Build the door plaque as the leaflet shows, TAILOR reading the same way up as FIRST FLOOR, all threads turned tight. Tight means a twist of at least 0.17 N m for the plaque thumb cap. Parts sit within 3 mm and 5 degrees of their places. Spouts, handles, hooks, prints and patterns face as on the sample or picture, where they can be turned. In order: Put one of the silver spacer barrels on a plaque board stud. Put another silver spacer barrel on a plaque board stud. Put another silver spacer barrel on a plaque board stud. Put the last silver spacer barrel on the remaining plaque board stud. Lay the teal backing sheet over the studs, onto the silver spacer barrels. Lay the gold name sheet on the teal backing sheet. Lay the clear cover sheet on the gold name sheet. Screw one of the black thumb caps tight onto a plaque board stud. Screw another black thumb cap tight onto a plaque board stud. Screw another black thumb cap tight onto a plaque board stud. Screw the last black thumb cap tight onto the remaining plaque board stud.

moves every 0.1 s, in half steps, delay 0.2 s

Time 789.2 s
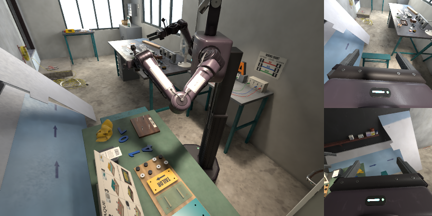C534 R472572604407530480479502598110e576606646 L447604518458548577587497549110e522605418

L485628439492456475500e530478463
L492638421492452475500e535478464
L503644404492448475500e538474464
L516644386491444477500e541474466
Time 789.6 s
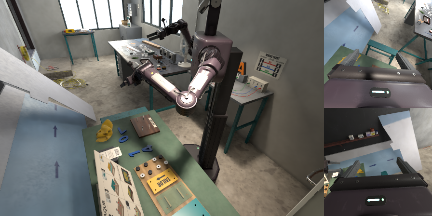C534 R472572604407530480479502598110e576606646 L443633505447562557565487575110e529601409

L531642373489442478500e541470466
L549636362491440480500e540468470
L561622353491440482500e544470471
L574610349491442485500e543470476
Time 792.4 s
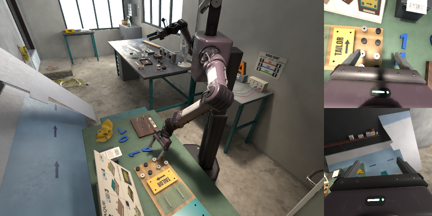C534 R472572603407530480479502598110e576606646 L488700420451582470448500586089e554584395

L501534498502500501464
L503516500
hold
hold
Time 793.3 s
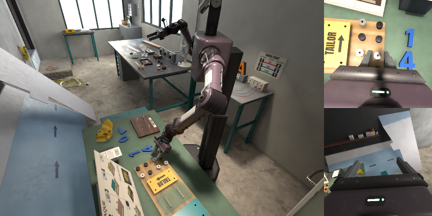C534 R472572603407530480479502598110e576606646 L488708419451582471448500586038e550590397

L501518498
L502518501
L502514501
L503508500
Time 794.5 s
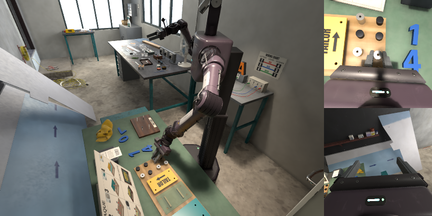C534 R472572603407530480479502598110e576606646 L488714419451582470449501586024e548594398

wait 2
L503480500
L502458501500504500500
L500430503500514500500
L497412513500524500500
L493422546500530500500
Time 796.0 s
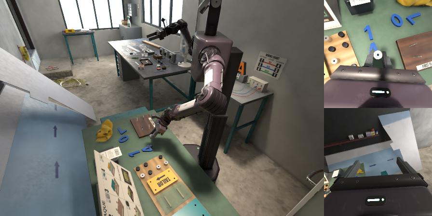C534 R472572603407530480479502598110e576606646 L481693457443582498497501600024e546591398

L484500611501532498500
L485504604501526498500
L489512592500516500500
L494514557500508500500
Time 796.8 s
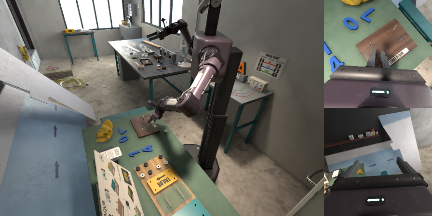C534 R472572604407530480479502598110e576606646 L476695492445582515527500596014e531603410

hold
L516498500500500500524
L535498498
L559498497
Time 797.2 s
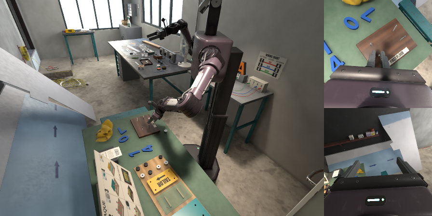C534 R472572603407530480479502598110e576606646 L476695491445582515527500596014e531603409

L578496494
L590496494
L593500496
L581516496
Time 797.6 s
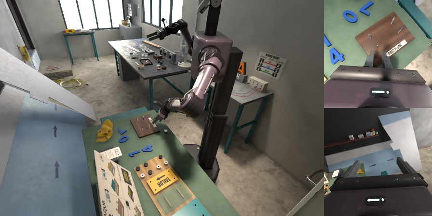C534 R472572604407530480479502598110e576606646 L490694491445582515527500596037e536602406

L565534496
L541550497
L518558500
L506550499
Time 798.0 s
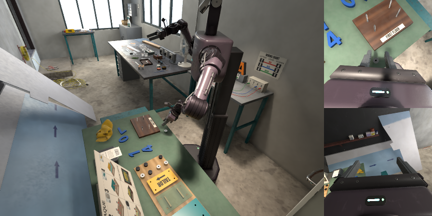C534 R472572604407530480479502598110e576606646 L507700490445582515527500596038e537608409

L503536500
L503518500
hold
L503500497
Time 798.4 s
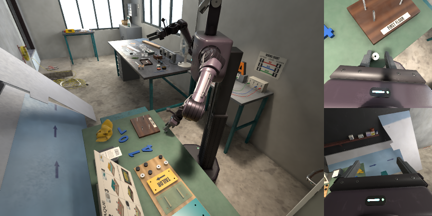C534 R472572604407530480479502598110e576606646 L508709490445582515527500596038e537612412

hold
L501500498
hold
hold
hold
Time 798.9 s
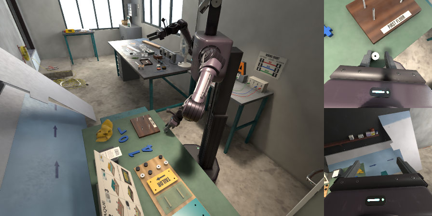C534 R472572604407530480479502598110e576606646 L508710490445582515527500596038e537612412

L502504491
L501508486e496496499
L502516488
L498520496
L501522498
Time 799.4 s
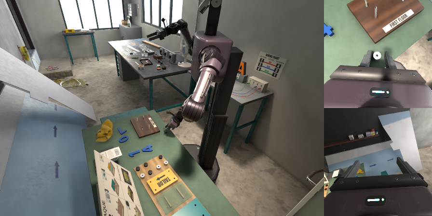C534 R472572603407530480479502598110e576606646 L507712488445582515527500596038e536612412

L503520500
hold
L503502500
hold
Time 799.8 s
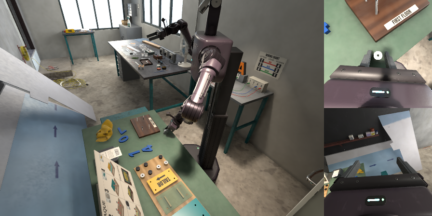C534 R472572604407530480479502598110e576606646 L507716488445582515527500596038e536614414

L503500497500500503476
hold
L501500498500500500500
L500498500
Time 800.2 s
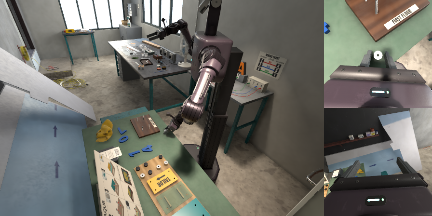C534 R472572604407530480479502598110e576606646 L508716488444581515527500596038e536614414

hold
hold
hold
hold
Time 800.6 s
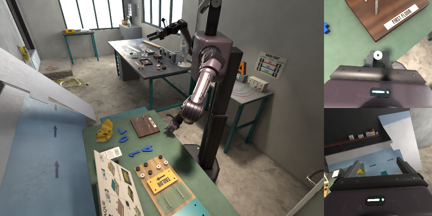C534 R472572604407530480479502598110e576606646 L507716488444582515527500596023e536614414

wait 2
L501482498
L501460498
L503432500
L497412500
L472414503
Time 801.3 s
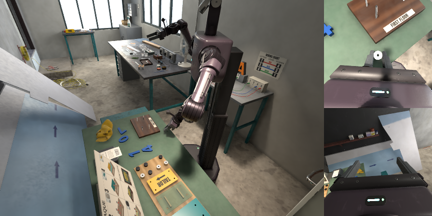C534 R472572604407530480479502598110e576606646 L507707488445582515527500596023e537610410

L441432509
L415462516
L402486515
L403502514e465502521
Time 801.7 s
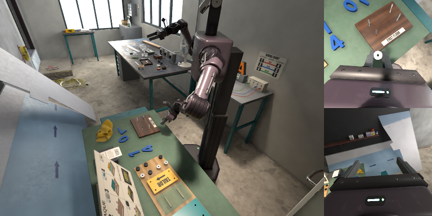C534 R472572603407530480479502598110e576606646 L496693490444582515527500596023e537602406

L413512512
L441522509
L473528504
L494518501500500500500
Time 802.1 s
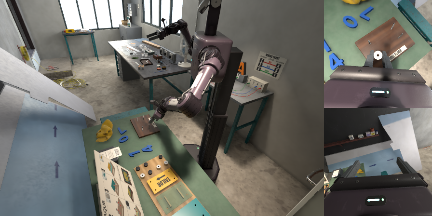C534 R472572604407530480479502598110e576606646 L477696493445582515527500596023e530604411

hold
hold
hold
hold
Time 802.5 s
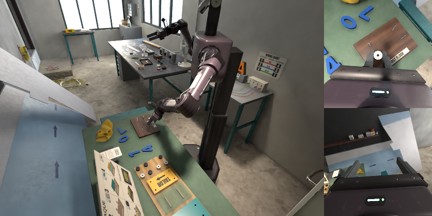C534 R472572603407530480479502598110e576606646 L476698493445582515526500596023e529605412

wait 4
L500506500
L500512500
L503510500
L501506498
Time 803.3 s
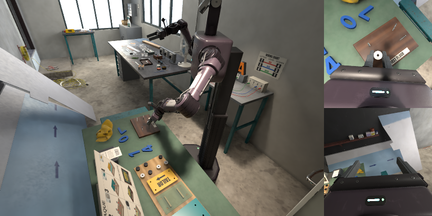C534 R472572604407530480479502598110e576606646 L475700493445582515527500596023e529605413

L501504498
L501502498
L501504498
L501504498
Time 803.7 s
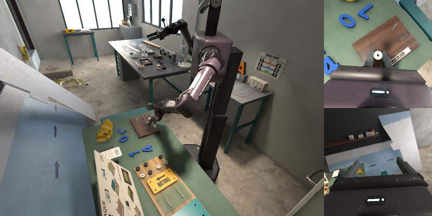C534 R472572604407530480479502598110e576606646 L475701493445582515527500596023e529606413

L503504500
L503504500
hold
L501500498
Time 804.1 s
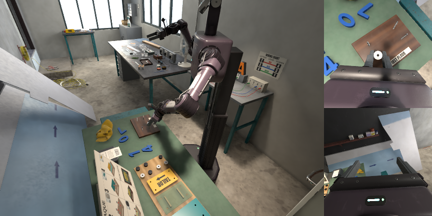C534 R472572604407530480479502598110e576606646 L475702493445582515526500596023e528607413

L501500498
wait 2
L501508498
L501518498
L503526500
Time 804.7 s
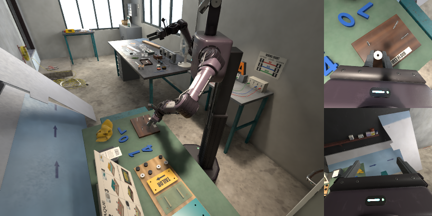C534 R472572604407530480479502598110e576606646 L475703493445582515526500596023e528607414

L503530500
L503528500
L501522498500500500514
L501510498
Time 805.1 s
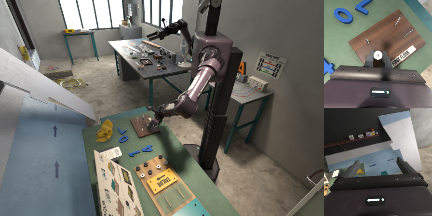C534 R472572604407530480479502598110e576606646 L475709493445582515527500596023e528610416

hold
L503500500
hold
hold
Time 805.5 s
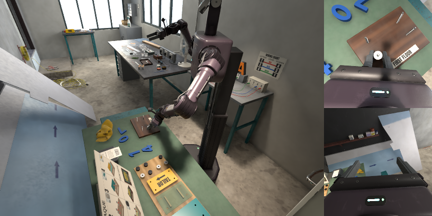C534 R472572604407530480479502598110e576606646 L475711493445582515526500596037e528610417

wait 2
L503482497
L503460497500496500500
L503436490500486500500
L508422478500476500500
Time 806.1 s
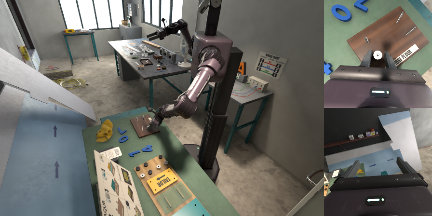C534 R472572604407530480479502598110e576606646 L476708493445582515526500596037e528609415

L517438447500470500500
L530464419500468500500
L537486404500466500500
L541498399500464500500
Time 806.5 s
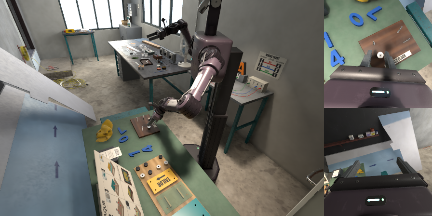C534 R472572604407530480479502598110e576606646 L478695485443582504508500600037e535603407

L538500400500464500500
L538500400499464502500
L540500401499464502500
L541500402500466500500
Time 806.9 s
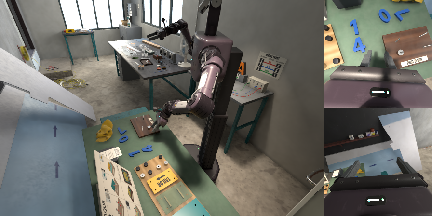C534 R472572603407530480479502598110e576606646 L486694464444582489481500598037e545596400

L540500401500466500500
L541500402500464500500
L541500402500464500500
L540500404500466500500
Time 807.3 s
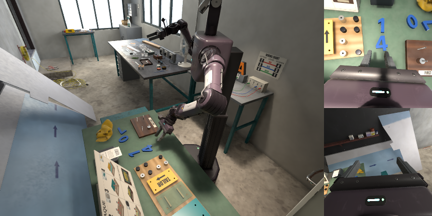C534 R472572603407530480479502598110e576606646 L495694442449582475456500590037e554587395

L540506406500472500500
L538516412498480499500
L529540436498488499500
L516556464
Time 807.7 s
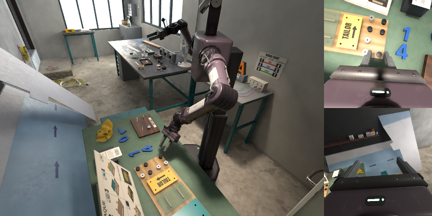C534 R472572603407530480479502598110e576606646 L504695421456582464436500577037e561580393

L509554486
L503542497
L502522501
hold
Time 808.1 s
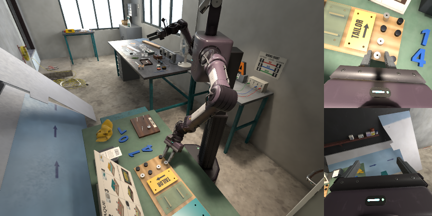C534 R472572603407530480479502598110e576606646 L507706414458582462433500575037e558586394

hold
hold
hold
hold
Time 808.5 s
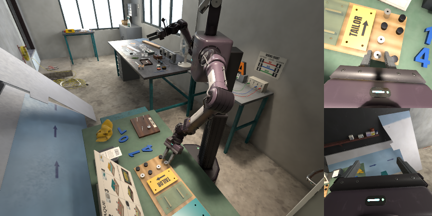C534 R472572603407530480479502598110e576606646 L507708414458582462434500575037e557587395

hold
L500506497
L498514496500502503500e486508504
L500518497
L500520500
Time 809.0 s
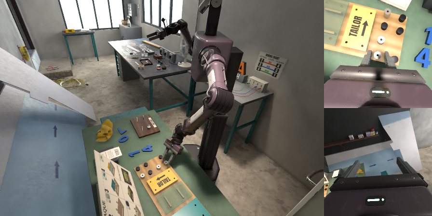C534 R472572603407530480479502598110e576606646 L506709413457582462434500575037e556587395

L503520500
L502516501
L503510500
hold
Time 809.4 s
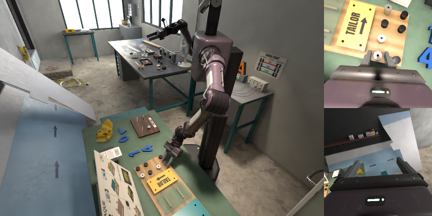C534 R472572603407530480479502598110e576606646 L506713413456582462434500575037e554591396

hold
L502498501500500500477
hold
hold
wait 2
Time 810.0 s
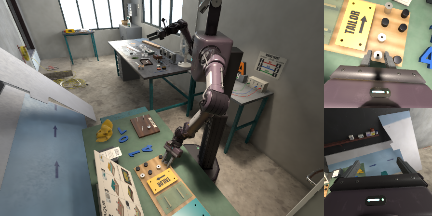C534 R472572603407530480479502598110e576606646 L506714413456582462434500575032e554591396

hold
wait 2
L502480501
L502458501500504500500
L500430503500512500500
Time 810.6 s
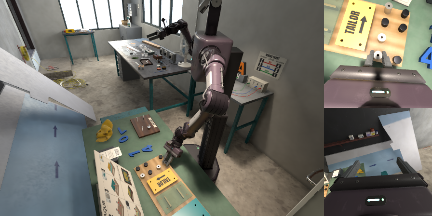C534 R472572603407530480479502598110e576606646 L506714413456582462434500575024e555590396

L495412512500522500500
L478422539500528500500
L463446568500532500500
L449472588500532500500
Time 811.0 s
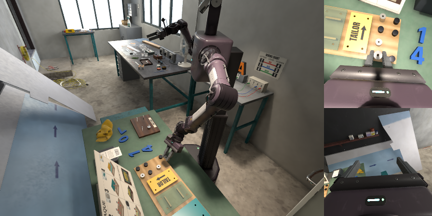C534 R472572603407530480479502598110e576606646 L505698415453582468443500582024e562578393

L444492597500534500500
L443500598500534500500
L444500597502532501500
L447498599502532501500
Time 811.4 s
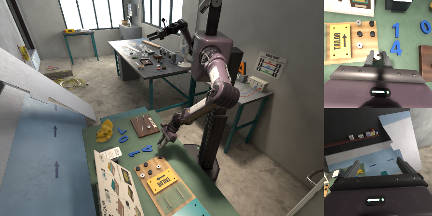C534 R472572603407530480479502598110e576606646 L493693435446582480466500594024e556584394

L447498599500534500500
L449498598500534500500e443536526
L447498596500532500500
L446498598500532500500
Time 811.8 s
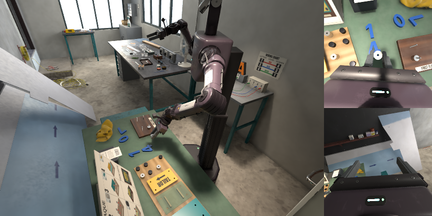C534 R472572603407530480479502598110e576606646 L481693456443582495491500600024e546592399

L450500596500530500500
L453506589500524500500
L459514578502514501500
L473524552502506501500
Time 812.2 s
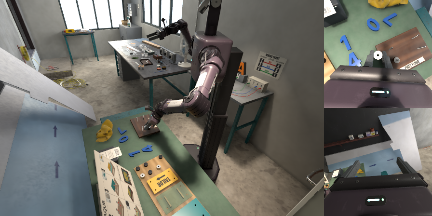C534 R472572603407530480479502598110e576606646 L469693478443582507514500599024e533600407

L488530524
L498520506
L503506500
hold
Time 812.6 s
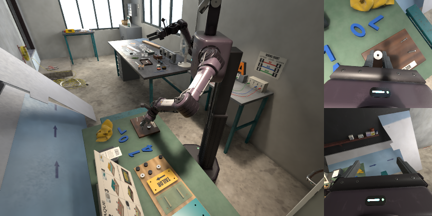C534 R472572604407530480479502598110e576606646 L463699488444582510518500598024e528606413

hold
hold
hold
hold
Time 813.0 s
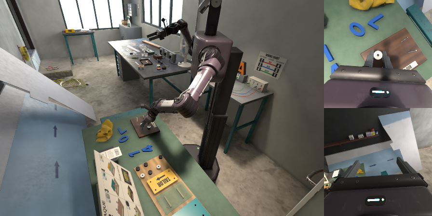C534 R472572603407530480479502598110e576606646 L463699487443582510518500598024e528606413

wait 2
L501502498
L501504498
L501506498
L501504498
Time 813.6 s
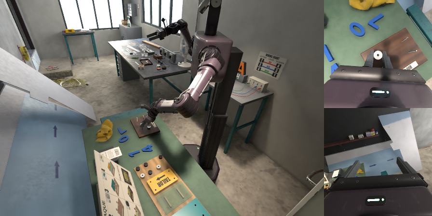C534 R472572604407530480479502598110e576606646 L463700487443582510518500598024e528606413

L503502500
L503502500
L501504498
L501506498
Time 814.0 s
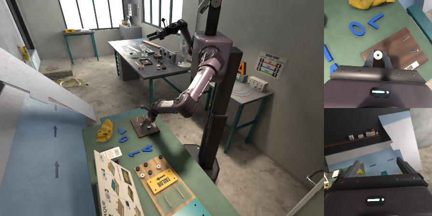C534 R472572604407530480479502598110e576606646 L463701487443582510518500598024e528606414

L503506500
L503504500
hold
hold
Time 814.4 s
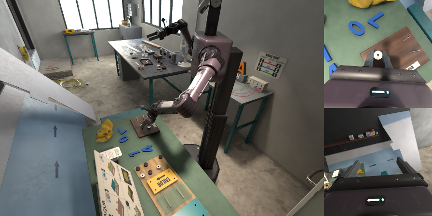C534 R472572604407530480479502598110e576606646 L463702487443582510518500598024e528607414

hold
L501508498
L501518498
L501528498
L501532498
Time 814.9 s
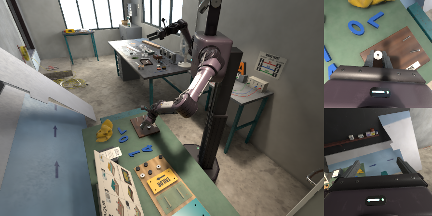C534 R472572604407530480479502598110e576606646 L463704487443582510518500598024e527608415

L503528500
L503520500500500500513
L503510500
hold
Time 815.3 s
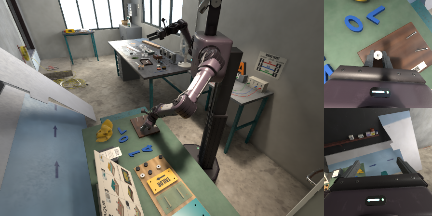C534 R472572604407530480479502598110e576606646 L463710487443582510518500598024e527611418

L503500497
hold
hold
hold
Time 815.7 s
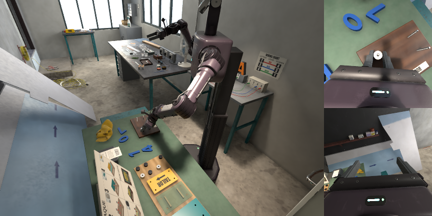C534 R472572604407530480479502598110e576606646 L463711487443582510518500598037e527611418

hold
L501482498
L503460497500496500500
L502434491500488500500
L508422478500480500500
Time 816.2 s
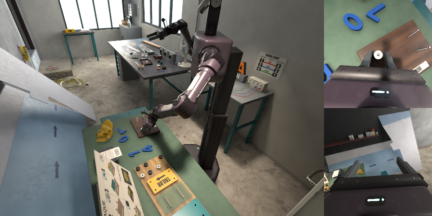C534 R472572604407530480479502598110e576606646 L463708487443582510518500598037e527609416

L519438448500474500500
L530464419500470500500
L537484401500468500500
L541496396500468500500
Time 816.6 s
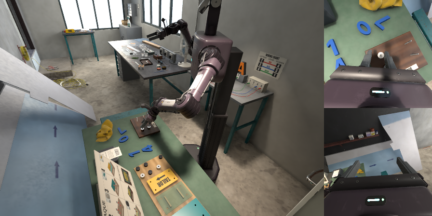C534 R472572604407530480479502598110e576606646 L466695479443582501502500600037e534603408

L540500398500468500500
L541500399500468500500
L541500399500468500500
L541500399500468500500
